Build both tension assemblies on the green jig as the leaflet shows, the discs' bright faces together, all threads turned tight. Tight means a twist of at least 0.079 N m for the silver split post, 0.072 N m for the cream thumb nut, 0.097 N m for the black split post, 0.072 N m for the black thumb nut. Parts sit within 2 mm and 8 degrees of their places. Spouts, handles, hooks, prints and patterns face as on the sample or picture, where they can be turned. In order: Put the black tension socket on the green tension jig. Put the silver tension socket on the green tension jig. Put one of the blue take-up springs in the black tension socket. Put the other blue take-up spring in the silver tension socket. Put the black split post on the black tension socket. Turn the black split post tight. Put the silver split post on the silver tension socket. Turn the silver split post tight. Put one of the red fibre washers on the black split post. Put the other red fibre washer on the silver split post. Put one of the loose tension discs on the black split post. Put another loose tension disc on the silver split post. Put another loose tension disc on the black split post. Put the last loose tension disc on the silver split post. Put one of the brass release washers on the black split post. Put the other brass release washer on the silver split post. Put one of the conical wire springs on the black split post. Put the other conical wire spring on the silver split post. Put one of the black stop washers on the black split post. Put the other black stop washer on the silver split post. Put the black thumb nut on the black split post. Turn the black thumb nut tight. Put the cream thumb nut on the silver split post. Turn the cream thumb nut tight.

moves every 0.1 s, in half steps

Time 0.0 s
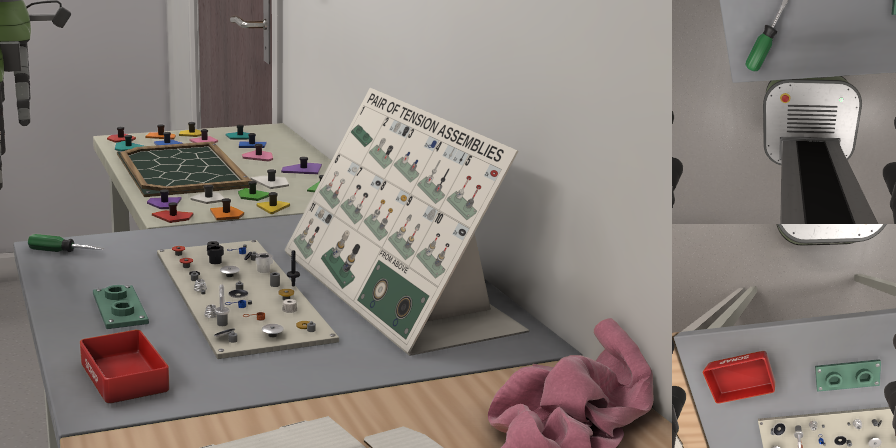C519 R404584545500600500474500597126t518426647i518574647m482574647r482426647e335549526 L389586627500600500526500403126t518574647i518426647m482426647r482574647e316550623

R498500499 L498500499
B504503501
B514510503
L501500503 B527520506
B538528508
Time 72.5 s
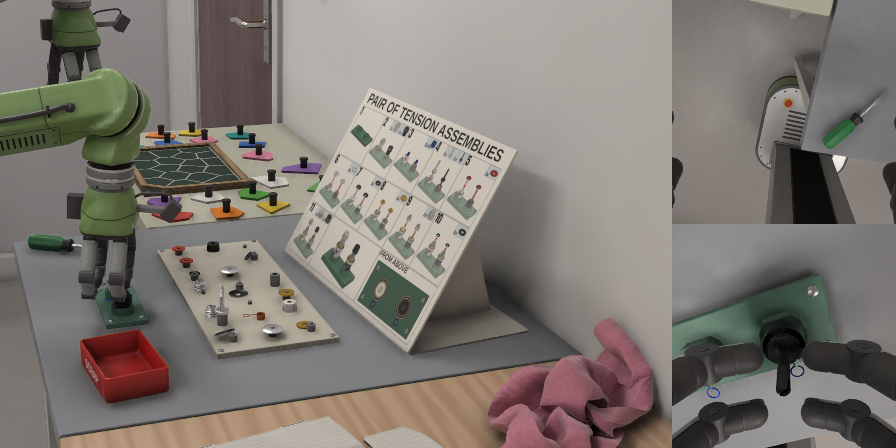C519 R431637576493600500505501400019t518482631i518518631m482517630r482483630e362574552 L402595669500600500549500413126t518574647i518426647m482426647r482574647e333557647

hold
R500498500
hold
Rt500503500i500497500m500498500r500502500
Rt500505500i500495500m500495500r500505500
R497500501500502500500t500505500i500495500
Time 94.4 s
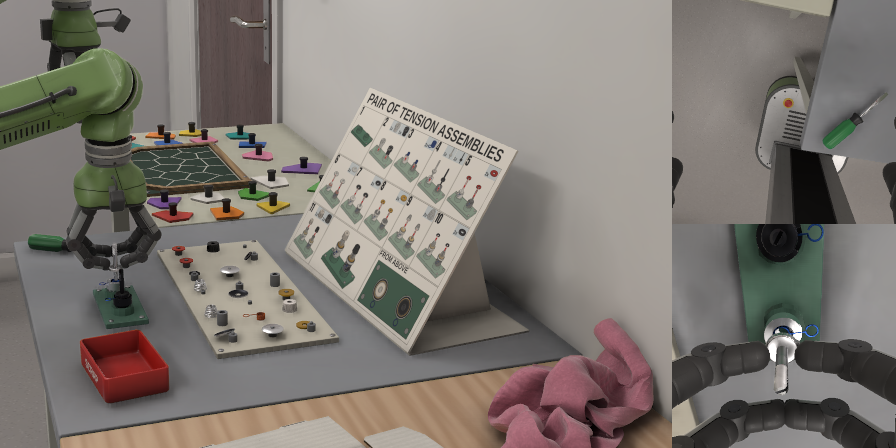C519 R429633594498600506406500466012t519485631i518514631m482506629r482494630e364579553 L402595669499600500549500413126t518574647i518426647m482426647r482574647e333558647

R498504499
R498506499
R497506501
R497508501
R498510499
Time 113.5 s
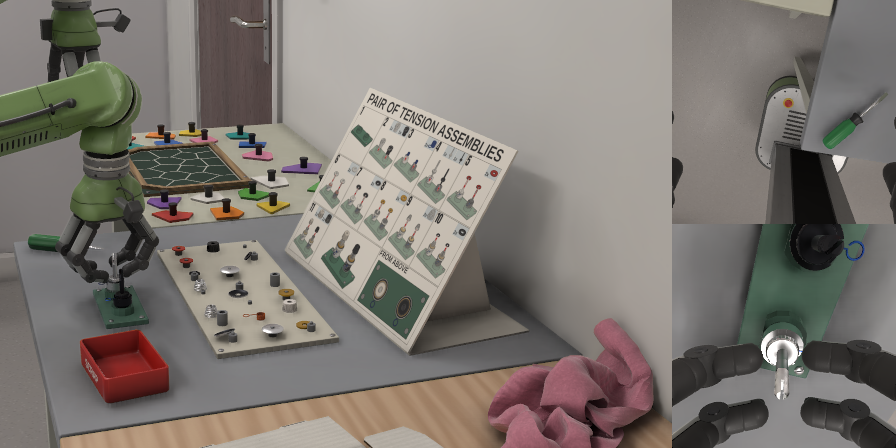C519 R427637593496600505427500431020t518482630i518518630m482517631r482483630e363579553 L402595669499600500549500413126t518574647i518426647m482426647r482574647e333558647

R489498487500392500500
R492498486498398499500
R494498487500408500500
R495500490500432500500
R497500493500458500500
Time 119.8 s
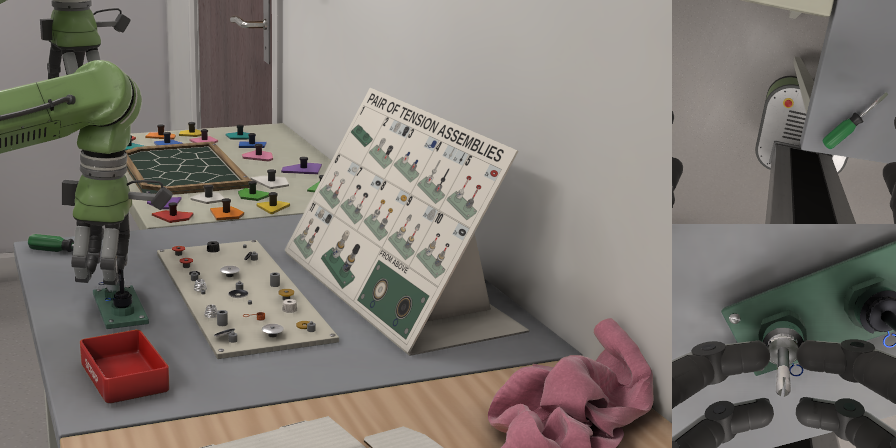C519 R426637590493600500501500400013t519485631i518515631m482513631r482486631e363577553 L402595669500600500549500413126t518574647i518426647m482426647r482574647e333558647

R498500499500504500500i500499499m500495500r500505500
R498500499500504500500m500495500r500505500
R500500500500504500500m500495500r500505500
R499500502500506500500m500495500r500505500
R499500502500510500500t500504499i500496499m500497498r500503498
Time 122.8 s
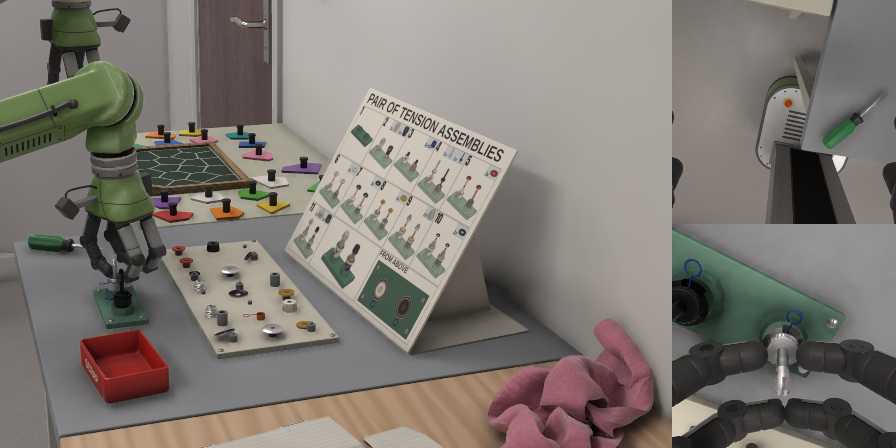C519 R434637593505600505426500567014t519484631i518514631m482507630r482493630e364583553 L402595669500600500549500413126t518574647i518426647m482426647r482574647e333558647

R485498505500404500500t500495500i500506500m500507500r500493500
R482498503500396500500t500499499i500503499m500509500r500491500
R481498500500392500500i500500499
R480500497500390500500i500499500
R484500495501390498500t499501500
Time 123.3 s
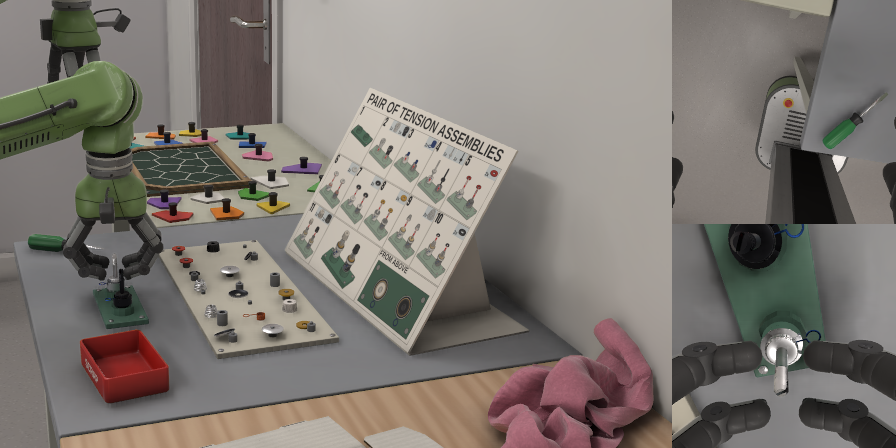C519 R429637594498600506403500474021t519481630i518518630m482516630r482484630e363581553 L402595669499600500549500413126t518574647i518426647m482426647r482574647e333558647

R485498491500390500500
R487498487500390500500
R489500487500392500500t500501500
R492500486500400500500
R492498486500408500500
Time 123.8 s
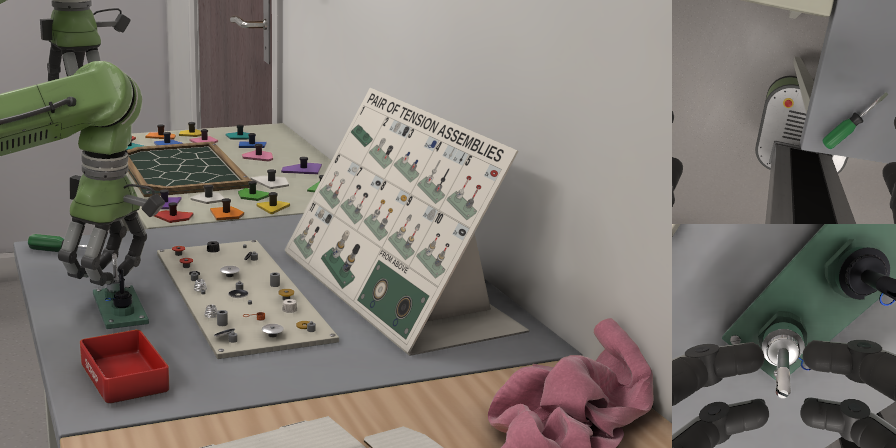C519 R426637591494600502466500406019t518482631i518518631m482517630r482483630e363578553 L402595669499600500549500413126t518574647i518426647m482426647r482574647e333558647

R495498490500432500500
R497500493500456500500
R499500497500480500500
hold
hold
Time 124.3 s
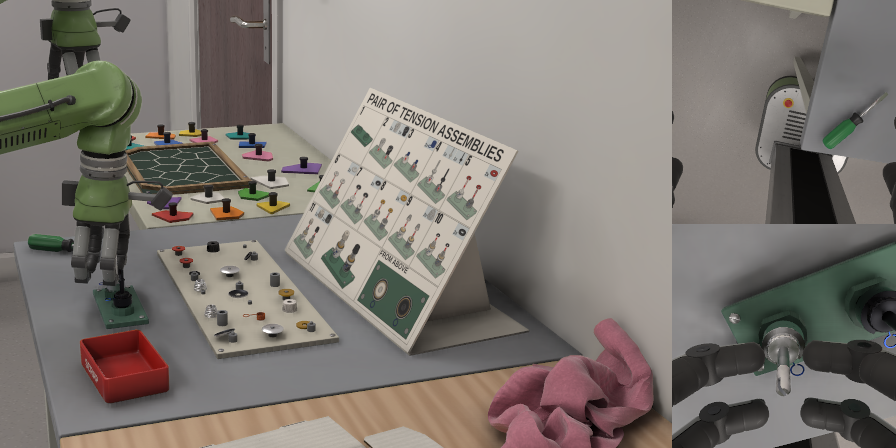C519 R426637590493600500501500400019t518483631i518518631m482517630r482483630e363577553 L402595669499600500549500413126t518574647i518426647m482426647r482574647e333558647

hold
Rt500505500i500495500m500496501r500504501
hold
R498498499500502500500i500495500m500495500r500505500
R498498499500504500500t500499500i500499500m500495500r500505500
R498500499500504500500m500495500r500505500
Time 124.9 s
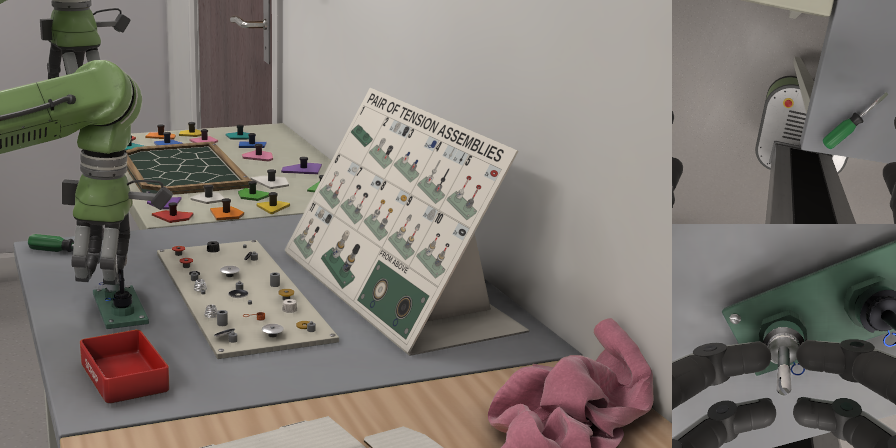C519 R426637590493600500500500400013t518486631i518515631m482512631r482488631e363577553 L402595669500600500549500413126t518574647i518426647m482426647r482574647e333558647

R498500499500504500500i500500499m500495500r500505500
R500500500500506500500m500495500r500505500
R499500502500510500500t500501499i500499499m500499499r500501499
R499500502500518500500t500504498i500494498m500496497r500504497
R498498503500530500500t500507497i500490496m500493495r500507495
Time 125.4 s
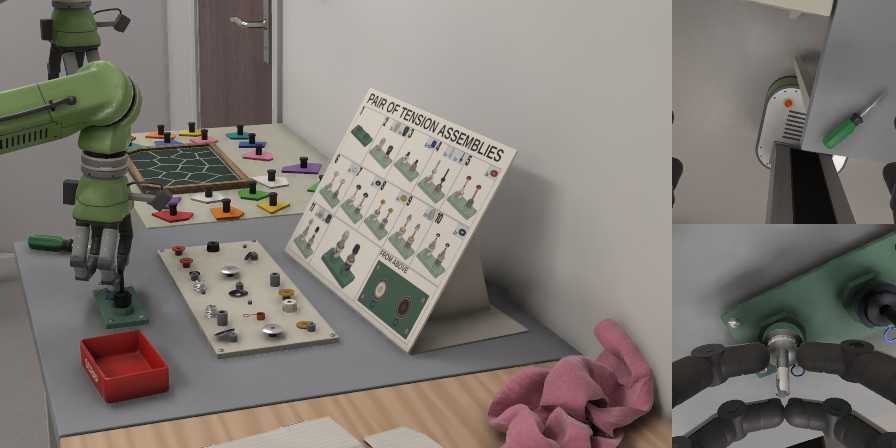C519 R426637590493600501492500400013t518485630i518514630m482507630r482493630e363578553 L402595669500600500549500413126t518574647i518426647m482426647r482574647e333558647

R500498507501552498500t500508496i500488494m500490494r500510494
R503500511501576498500
R504500512500594500500i500487493
R507500511500602500500
R510500511500606500500
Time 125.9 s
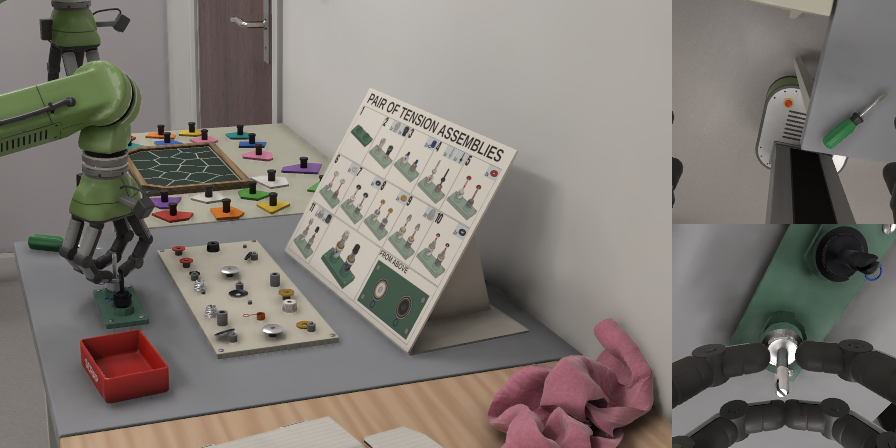C519 R427637593496600505430500428012t518486631i518514631m482506629r482494629e363580553 L402595669500600500549500413126t518574647i518426647m482426647r482574647e333558647

R514500508502608501500
R513500506502608501500
R515500502500608500500
R514500499500608500500
R515500498500606500500
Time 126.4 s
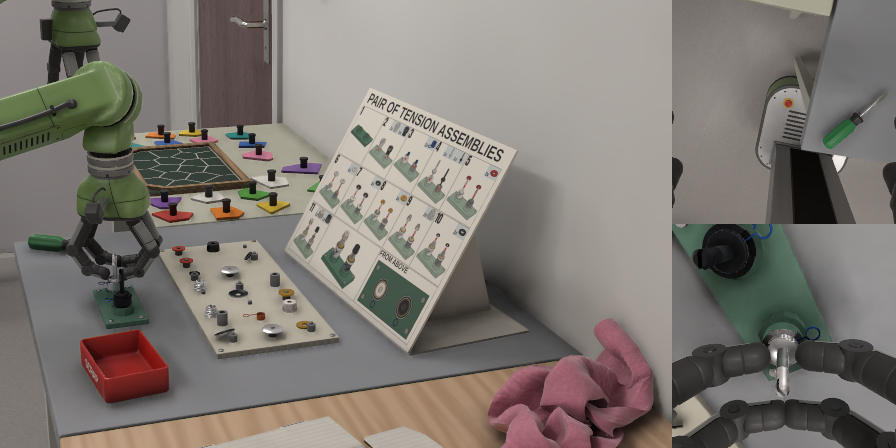C519 R431637595501600507400500508012t518486631i518514631m482506629r482494629e363582553 L402595669500600500549500413126t518574647i518426647m482426647r482574647e333558647

R513500494500600500500
R511500493500590500500
R509500494500566500500
R503500495501542498500
R502500497501520498500
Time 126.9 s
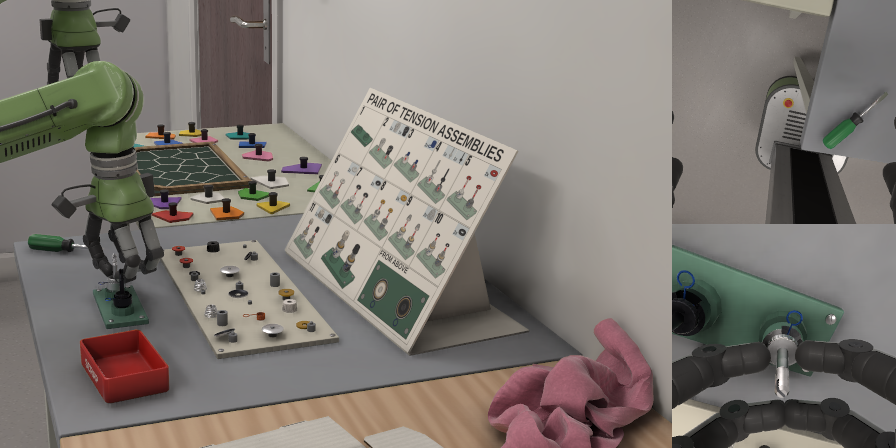C519 R434637593506600505435500576012t518486631i518514631m482506629r482494629e363583553 L402595669500600500549500413126t518574647i518426647m482426647r482574647e333558647

hold
hold
R500500500500498500500t500506497i500490495m500493497r500507497
R500500500500494500500t500502499i500497499m500498499r500502499
R497500501500484500500t500499500i500501500m500501500r500499500
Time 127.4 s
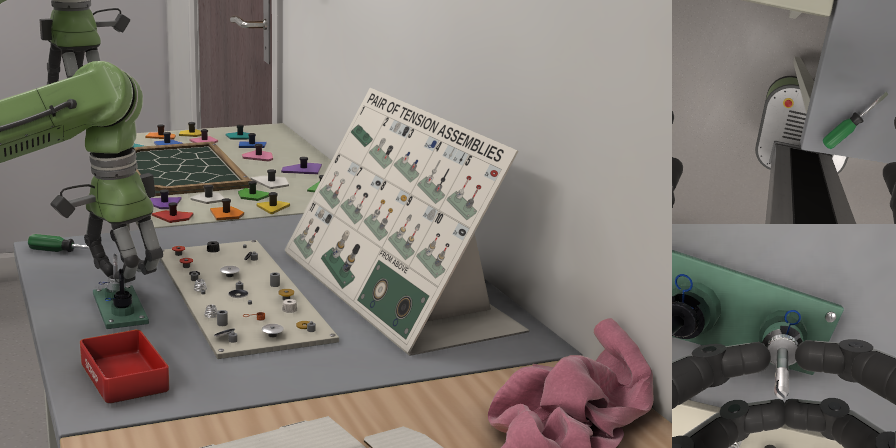C519 R434637593506600505435500576012t518486631i518514631m482506630r482494630e363583553 L402595669500600500549500413126t518574647i518426647m482426647r482574647e333558647

R496500502500470500500t500498500
R492500505500446500500t500497500i500502500m500502500r500498500
R489500507500422500500t500497500i500503500m500502500r500498500
R483500504500406500500t500496500i500505500m500507500r500493500
R482498503500396500500t500499500i500503500m500509501r500492501
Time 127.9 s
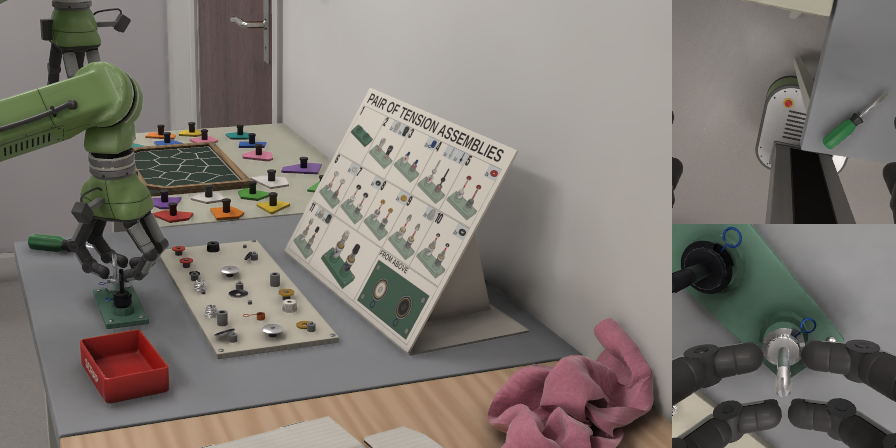C519 R432637594503600507405500532019t518482631i518517631m482510630r482490630e363582553 L402595669499600500549500413126t518574647i518426647m482426647r482574647e333558647

R481500500500392500500i500501500r500493501
R482500498500390500500i500499500r500495501
R483500494500390500500
R485498491500390500500t500501500m500501500
R487498487500392500500
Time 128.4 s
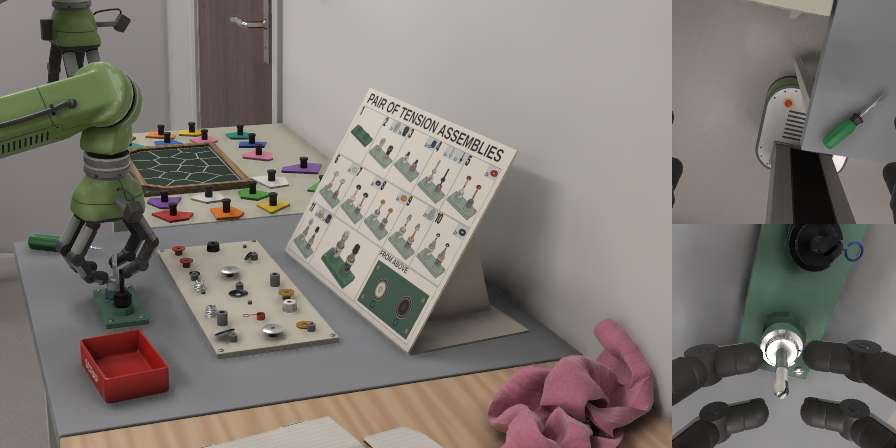C519 R428637593495600505427500432020t518482631i518518631m482517631r482483631e363580553 L402595669499600500549500413126t518574647i518426647m482426647r482574647e333558647

R489498487501392498500
R489500487500398500500
R494500487500408500500
R497498489500432500500
R500498493500456500500
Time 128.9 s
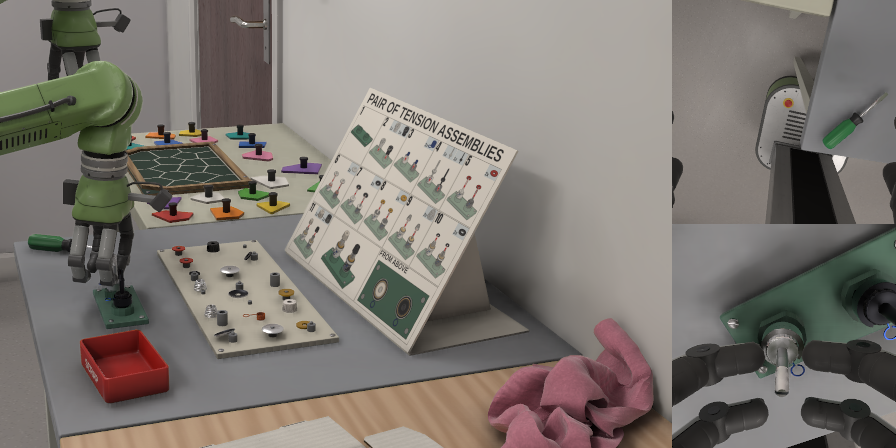C519 R426637590493600501492500400019t518483631i518518631m482517631r482483631e363578553 L402595669500600500549500413126t518574647i518426647m482426647r482574647e333558647

R498500496500480500500
hold
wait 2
Rt500505500i500495500m500495500r500505500
hold
R500498500501502498500t500505500i500494500m500495500r500505500
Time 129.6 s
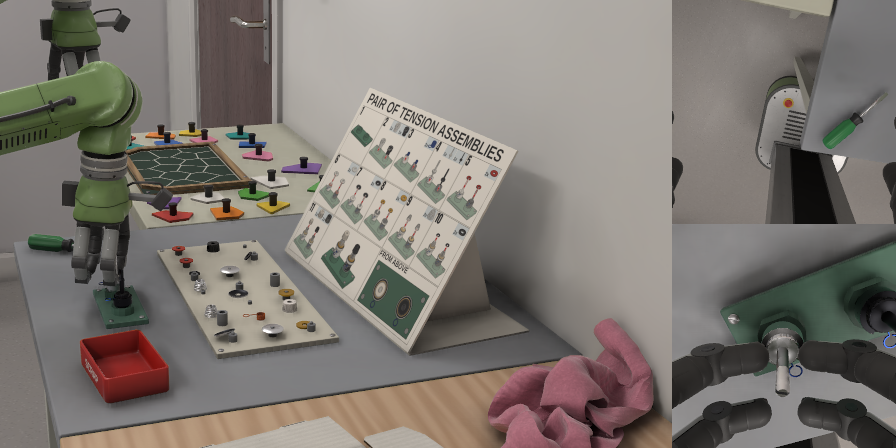C519 R426637590493600500501500400013t518485631i518515631m482514631r482486631e363578553 L402595669500600500549500413126t518574647i518426647m482426647r482574647e333558647

Rt500499500i500499500m500495500r500505500
R498500499500504500500t500498499m500495500r500505500
R498500499500506500500m500495500r500505500
R499500502500508500500i500500499m500495500r500505500
R499500502500510500500t500502500i500498499m500499500r500501500
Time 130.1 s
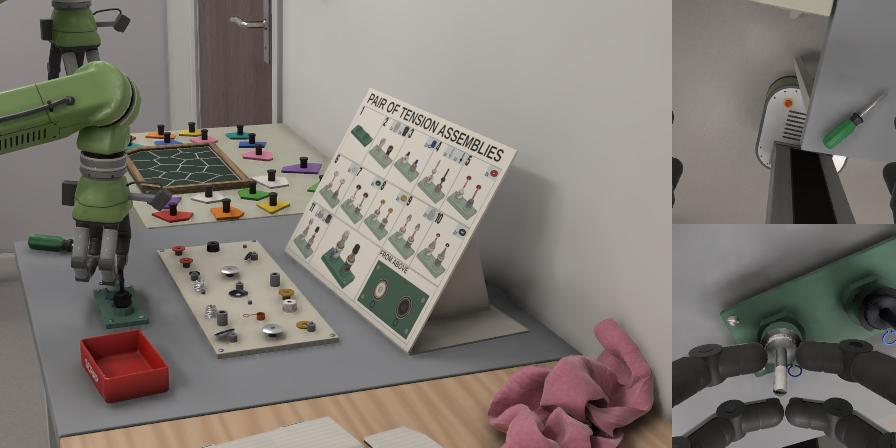C519 R426637590493600501497500400014t518484631i518514631m482507631r482492631e363578553 L402595668500600500549500413126t518574647i518426647m482426647r482574647e333558647

R498498503500520500500t500505498i500494497m500496497r500504497
R500498504500532500500i500493497r500504496
R500500507500556500500t500505498i500492497m500495497r500505497
R503500511500574500500i500491496m500495497r500505497
R504500509500566500500t500506497m500494497r500506497
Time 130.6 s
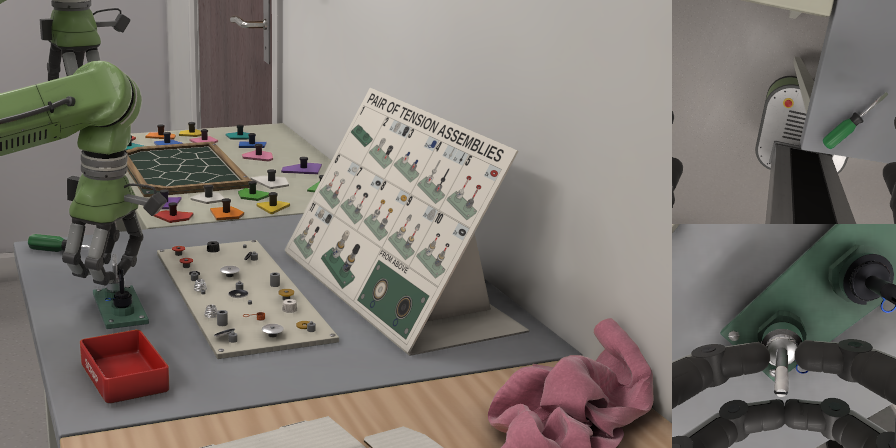C519 R426637592494600503459500409012t518485631i518514631m482506629r482494629e363579553 L402595669500600500549500413126t518574647i518426647m482426647r482574647e333558647

R501500506500546500500i500490495m500494497
R501500503500524500500t500507496i500489494m500493496r500507496
hold
Rt500508496i500487493m500491495r500509495
hold
Rt500509495i500485492m500490494r500510494
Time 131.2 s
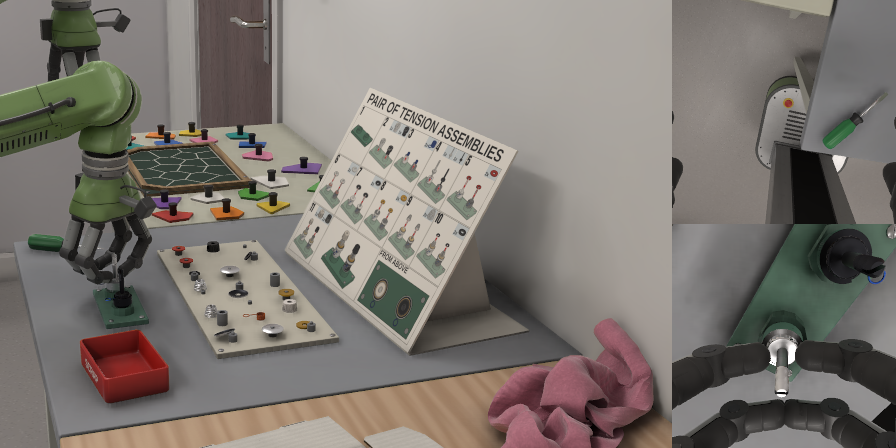C519 R427637593495600504440500420012t518486631i518514631m482506629r482494629e363580553 L402595669500600500549500413126t518574647i518426647m482426647r482574647e333558647

R500500500500504500500m500489493r500511493
R499500502500508500500t500510494i500484491r500512493
R499500502500514500500i500483490m500488492r500512492
R501500503500518500500t501511494i500482490m500487492r500513492
R501500503500522500500t501512493i500481489m500486491r500514491
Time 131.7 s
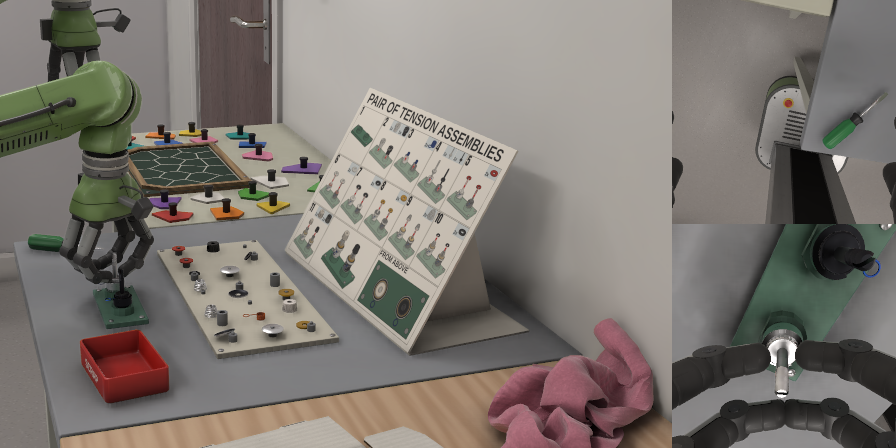C519 R427637593495600504433500426012t518486631i518514631m482506629r482494629e363580553 L402595668500600500549500413126t518574647i518426647m482426647r482574647e333558647

R501500503500526500500
R503500502500530500500t500512492i500480487m500485490r500515490
R503500502500536500500
R507500504500558500500t499513491i500478486m500483488r500517488
R511500505501582498500
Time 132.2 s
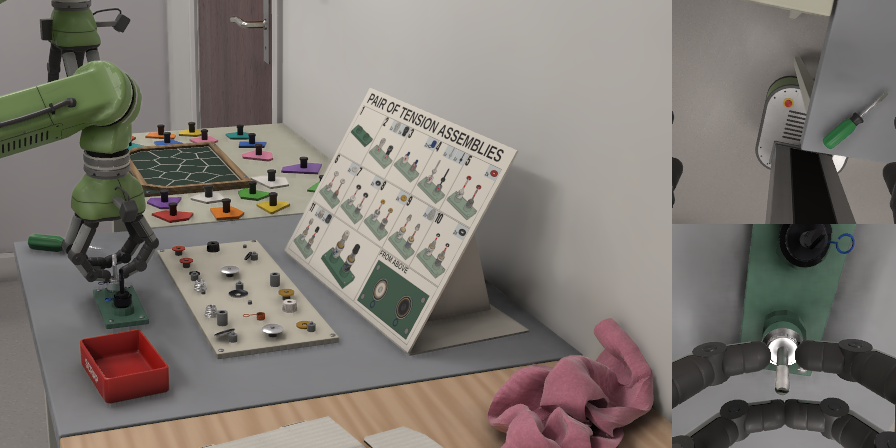C519 R428637594497600506412500452012t519486631i518514631m482506629r482494629e363581553 L402595669500600500549500413126t518574647i518426647m482426647r482574647e333558647

R514500504503600499500t500514490i500477484m500482487r500518487
R515500502502608501500
R514500499500606500500
R514500497500596500500
R509500496500572500500
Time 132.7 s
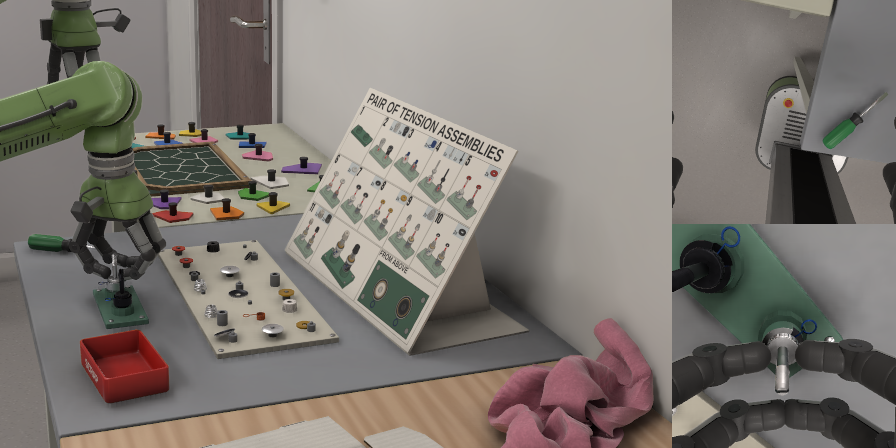C519 R432637594503600506408500540012t518486631i518514631m482506629r482494629e363583553 L402595669500600500549500413126t518574647i518426647m482426647r482574647e333558647

R505500496500548500500
R502500497500524500500
hold
hold
Rt500511493i500482489m500486491r500514491
Rt500504498i500493497m500495497r500505497
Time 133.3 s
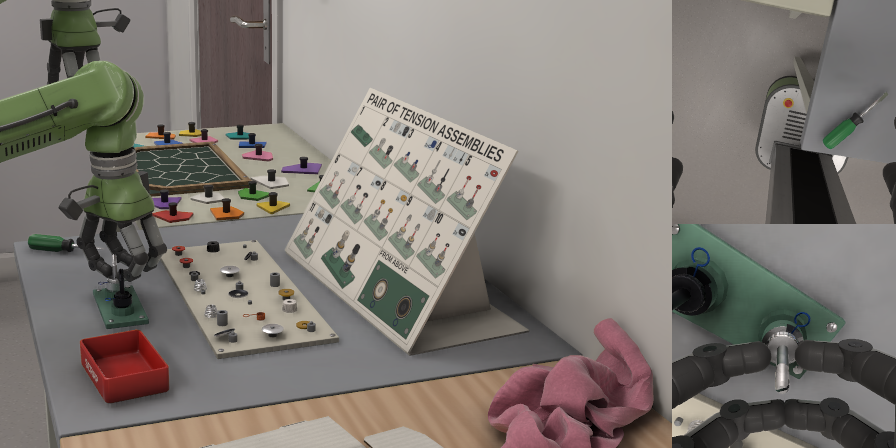C519 R433637594504600505419500558012t518486631i518514631m482506629r482494629e364583553 L402595669500600500549500413126t518574647i518426647m482426647r482574647e333558647

Rt500499500i500501500m500501500r500499500
Rt500498500
Rt500497500i500502500m500502500r500498500
R498500499t500497500i500503500m500502500r500498500
Rt500495500i500507500m500507500r500493500
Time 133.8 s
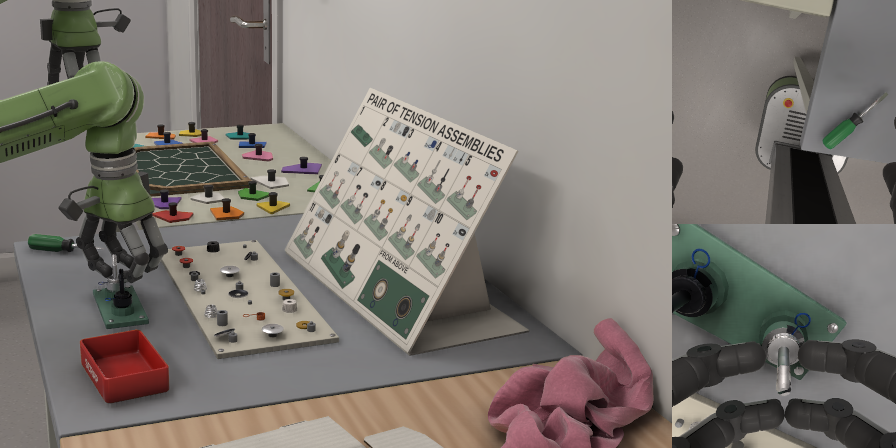C519 R433637594504600505419500559018t518483631i518516631m482508630r482492630e364583553 L402595669499600500549500413126t518574647i518426647m482426647r482574647e333558647

Rt500498500i500505500m500510501r500491501
Ri500501500r500492501
hold
Rt500501499i500498499
Rr500499500
Rr500499500
R500494500
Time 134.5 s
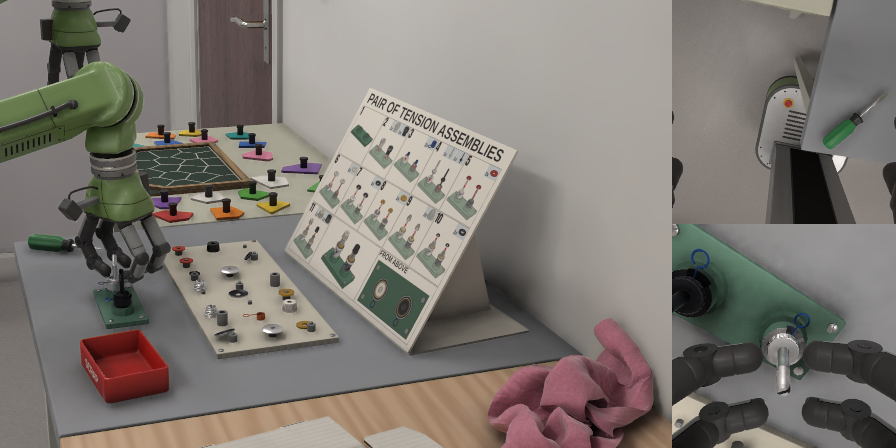C519 R433637594504600505419500559020t518482630i518518630m482518631r482482631e364583553 L402595669499600500549500413126t518574647i518426647m482426647r482574647e333558647

R501490503501502498500
R505490510502504497500
R512494519502506497500
R524498534503512495500
R534498544506516494500
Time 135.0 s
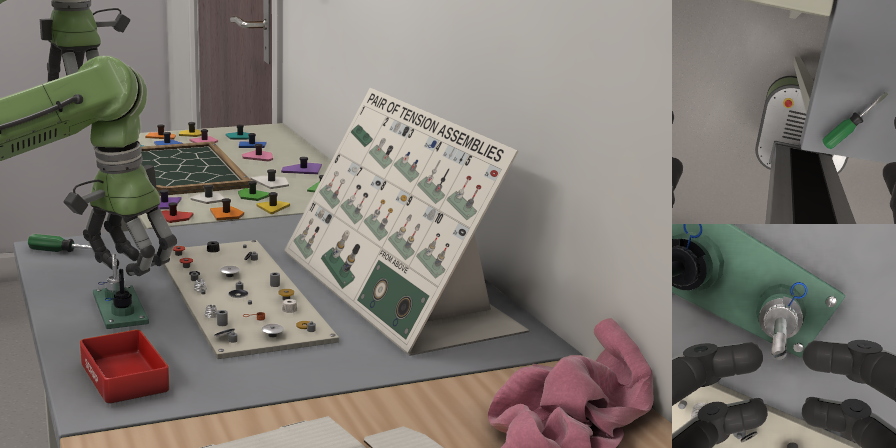C519 R436636598507600507422501563020t518482630i518518630m482518631r482482631e366583555 L402595668500600500549500413126t518574647i518426647m482426647r482574647e333558647

R543498557507520493500
R547498564508522491500
R550498568511522490500
R546498563511522490500
R539500552510518492500
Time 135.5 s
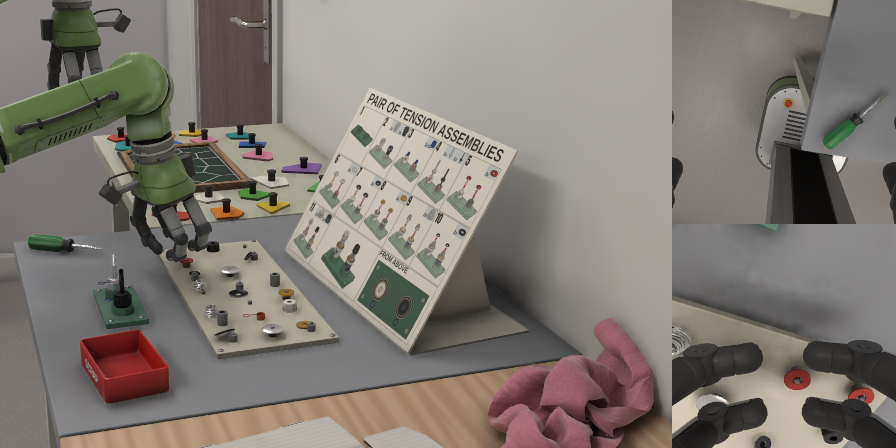C519 R449636614516598511436501577020t518482630i518518630m482518631r482482631e377583563 L402595669499600500549500413126t518574647i518426647m482426647r482574647e333558647

R532502540507514493500
R519504526505510496500
R511506516504506498500
hold
R500502500
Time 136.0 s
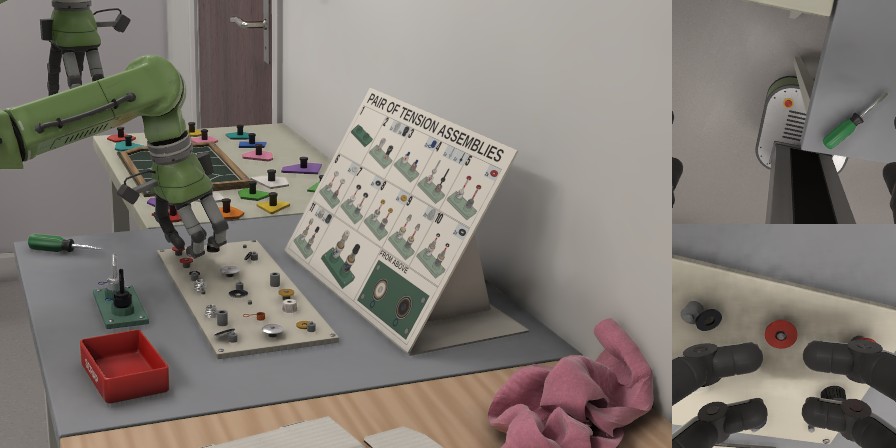C519 R454637621520597514442500582020t518482630i518518630m482518631r482482631e381582566 L402595669500600500549500413126t518574647i518426647m482426647r482574647e333558647

hold
hold
R498500499
R498502499
R498506499
R499508497
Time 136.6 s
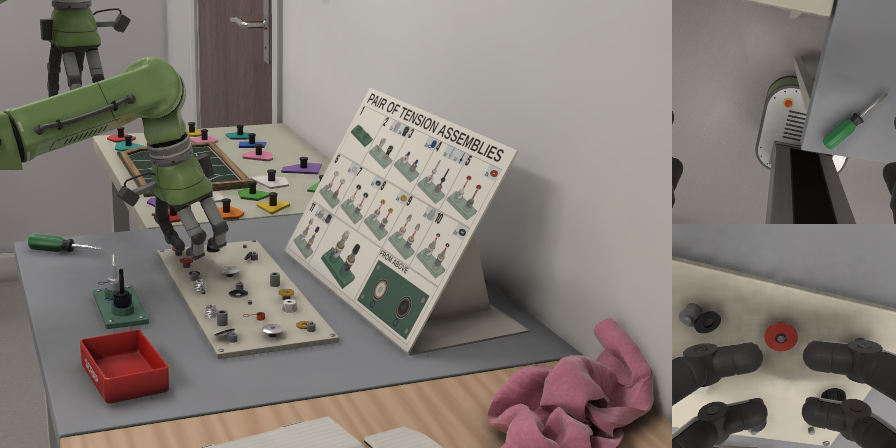C519 R454638621520597514442500581020t518482630i518518630m482518631r482482631e381582566 L402595669500600500549500413126t518574647i518426647m482426647r482574647e333558647

R499510497
R498510499
hold
R500504500
hold
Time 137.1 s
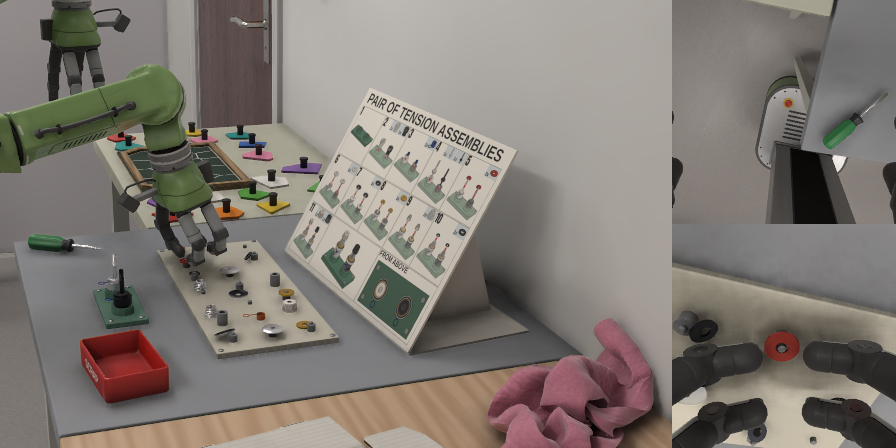C519 R455640621520597514442500582020t518482630i518518630m482518631r482482631e381582566 L402595669500600500549500413126t518574647i518426647m482426647r482574647e333558647

R498500499
hold
hold
Rt500505500i500495500m500495500r500505500
hold
Ri500495500m500495500r500505500
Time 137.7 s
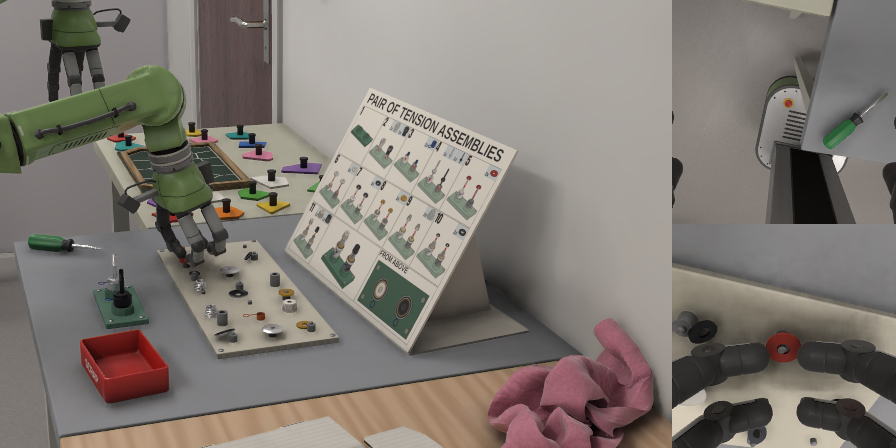C519 R455640621520597514442500582013t518486630i518515631m482514631r482486631e380582566 L402595669500600500549500413126t518574647i518426647m482426647r482574647e333558647

Rt500503500i500495500m500495500r500505500
Rt500498500i500500499m500495500r500505500
Rm500495500r500505500
Rm500495500r500505500
Ri500501501m500495500r500505500
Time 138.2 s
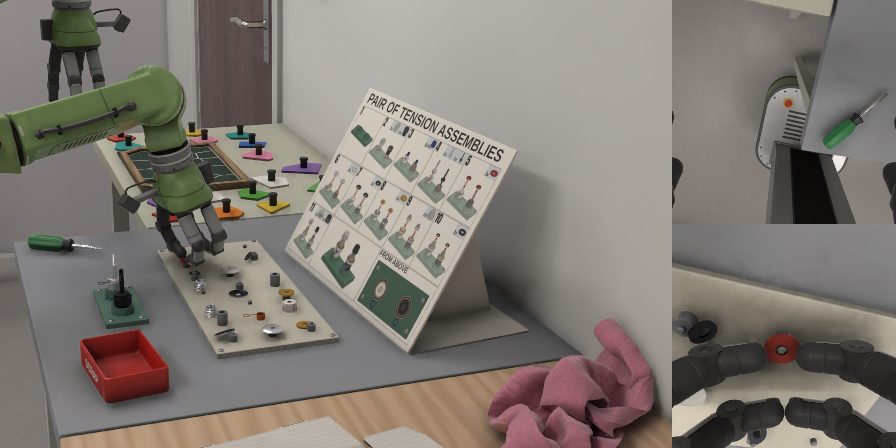C519 R455640621520597514442500582014t518484630i518514630m482507631r482492631e381582566 L402595669500600500549500413126t518574647i518426647m482426647r482574647e333558647

Rt500503499i500497499m500497498r500503498
Rt500503500i500499500m500497499r500503499
Rt500506500i500495500
Rt500502500i500498500m500497499r500503499
Rt500503498i500495497m500495497r500505497
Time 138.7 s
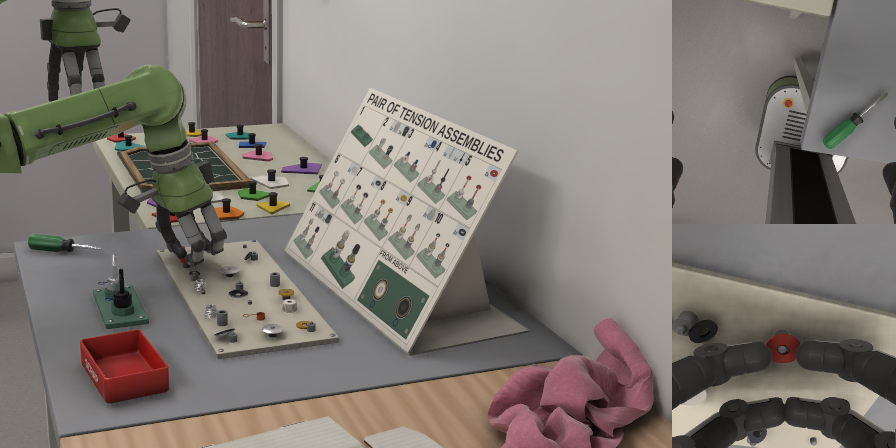C519 R455640621520597514442500581012t518486631i518514632m482506631r482493631e381582566 L402595669500600500549500413126t518574647i518426647m482426647r482574647e333558647

hold
Rt500504498i500494497m500494497r500506497
hold
R498498499
R498494499
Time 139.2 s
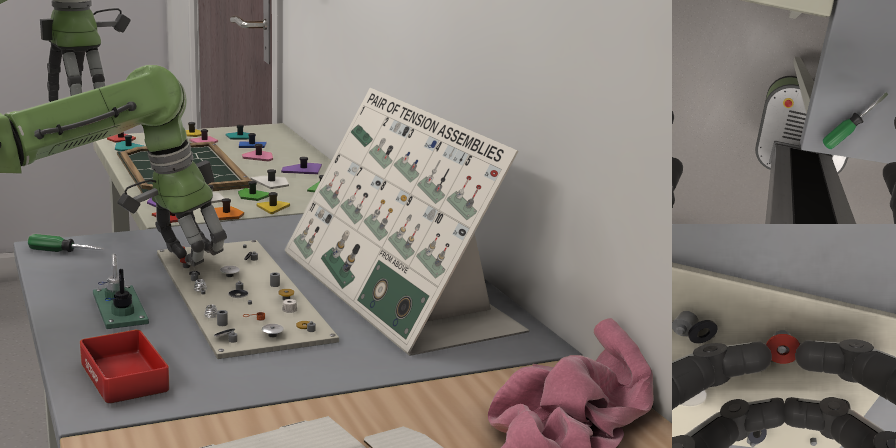C519 R455640621520597514442500582012t518486631i518514631m482506631r482494631e381582566 L402595669500600500549500413126t518574647i518426647m482426647r482574647e333558647

R497488498
R498482496
R494474487
R489466472
R483462452
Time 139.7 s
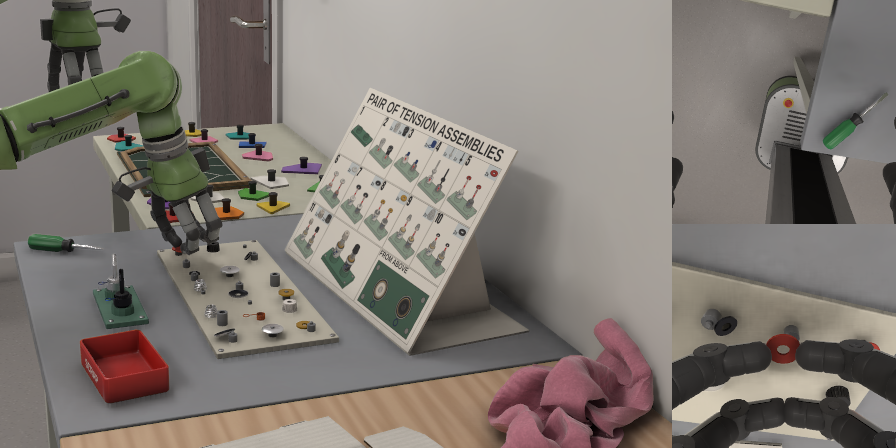C519 R453634617520597514442500581012t518486631i518514631m482506631r482494631e379582565 L402595669499600500549500413126t518574647i518426647m482426647r482574647e333558647

R477460434
R470466418
R464472405
R463480400
R465486401
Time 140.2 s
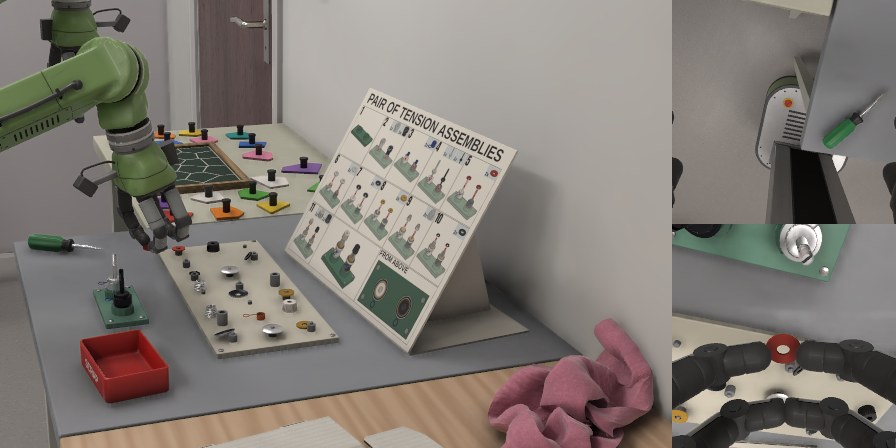C519 R445626595520597515442500581012t518486631i518514631m482506631r482494631e366583554 L402595668500600500549500413126t518574647i518426647m482426647r482574647e333558647

R467492412
R472498427
R480502445
R488502467
R493500481
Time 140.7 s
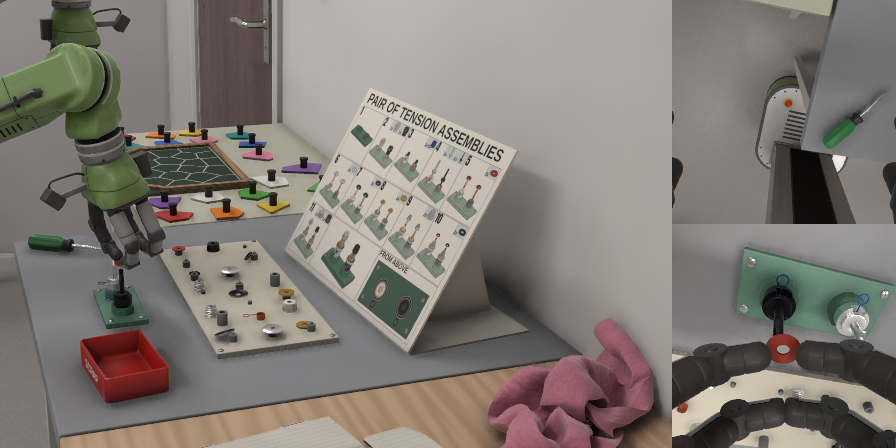C519 R440626580520597514442500581012t518486631i518514631m482506631r482494631e355582551 L402595668500600500549500413126t518574647i518426647m482426647r482574647e333558647

hold
hold
hold
R498502499
R498506499
R498506499
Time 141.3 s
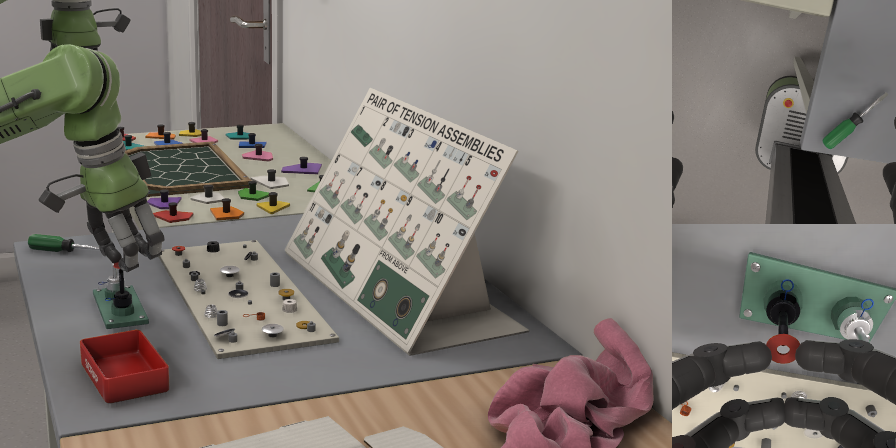C519 R440626579520597514442500581012t518486631i518514631m482506631r482494631e355582550 L402595669500600500549500413126t518574647i518426647m482426647r482574647e333558647

R498504499
R498504499
R498504499
R498504499501500498500
R499504502
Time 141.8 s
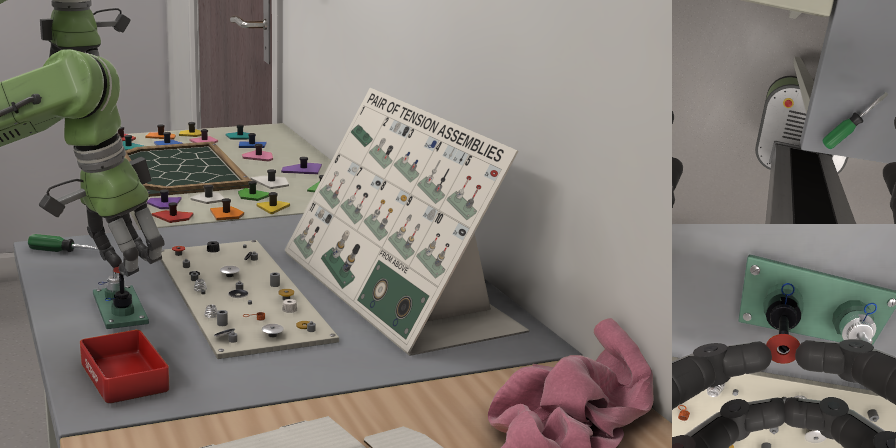C519 R440628579520597514442500581012t518486631i518514631m482506631r482494631e354583550 L402595669500600500549500413126t518574647i518426647m482426647r482574647e333558647

R497504501
R498506499
R498510499
R500514500
R498518499
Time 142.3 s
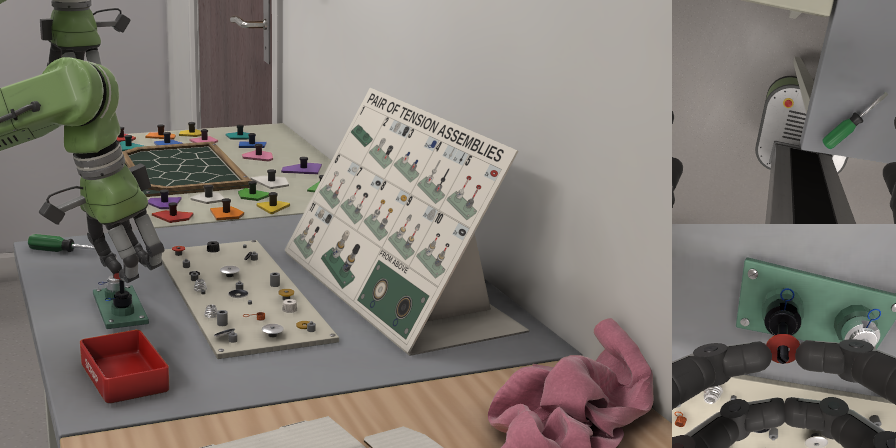C519 R439630579520597514442500581012t518486631i518514631m482506631r482494631e354583550 L402595669500600500549500413126t518574647i518426647m482426647r482574647e333558647

R498522499
R497522501
R500518500
R498512499
R498506499
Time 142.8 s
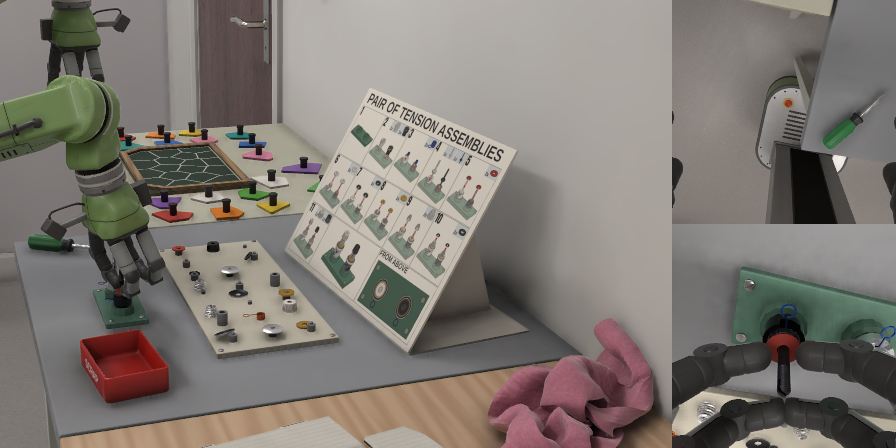C519 R440635579520597514442500581012t518486631i518514631m482506631r482494631e353583550 L402595669500600500549500413126t518574647i518426647m482426647r482574647e333558647

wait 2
Rt500502499i500497499m500497499r500503499
Rt500501500i500499500m500499500r500501500
Rt500499500i500501500m500501500r500499500
Rt500498500i500502500m500502499r500498499
Rt500497500i500503500m500502499r500498499
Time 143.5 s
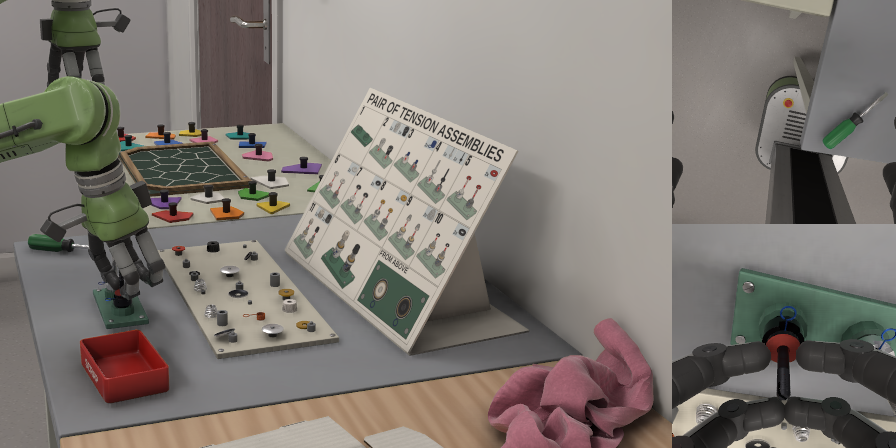C519 R439636579520597514442500581013t518485631i518515631m482507631r482492631e353583550 L402595669500600500549500413126t518574647i518426647m482426647r482574647e333558647

Rt500496500i500505500m500505500r500495500
Rt500496500i500505500m500510500r500490500
Rt500498500i500503500
Ri500499500
hold
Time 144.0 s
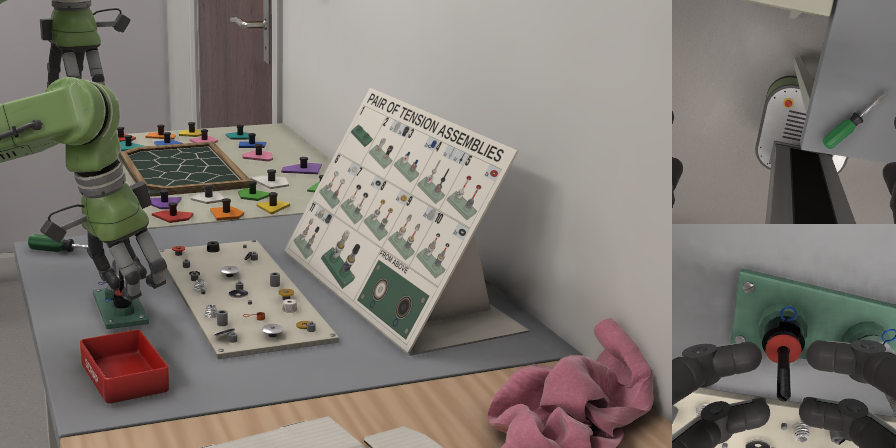C519 R439636579520597514442500581023t518481631i518520631m482516631r482484631e353583550 L402595669500600500549500413126t518574647i518426647m482426647r482574647e333558647

Rt500501500
hold
R498496499
R498490499
R497480501
R499468502
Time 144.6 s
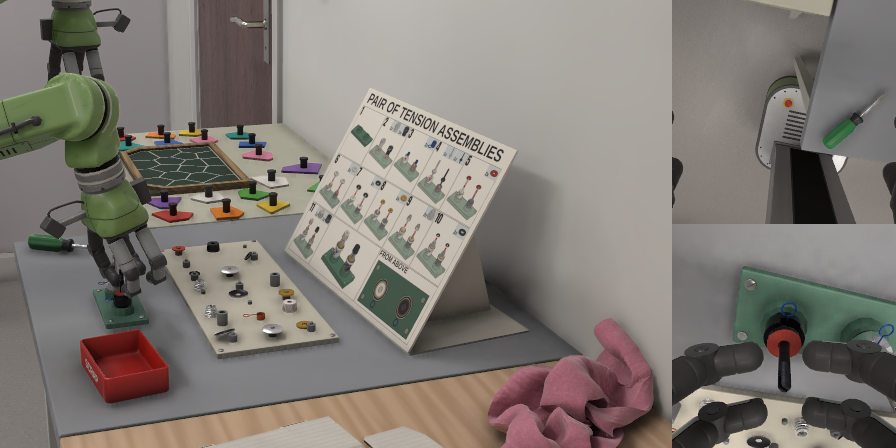C519 R439634579521597514442500582020t518482631i518518631m482518631r482482631e353583550 L402595668499600500549500413126t518574647i518426647m482426647r482574647e333558647

R499462502
R499464502
R501474510
R503486525
R508496545
